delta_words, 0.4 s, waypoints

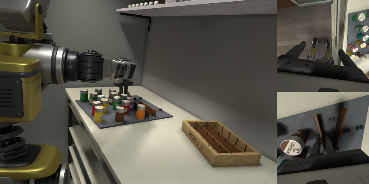R -55 403 1289, 6 100 3, 85 -7 52, 18. L -459 173 1034, 0 100 0, 99 0 14, 110. Base. Camera 444, 3 27 96, 100 -10 0

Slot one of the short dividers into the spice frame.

R down 4 L right 0 B500500500
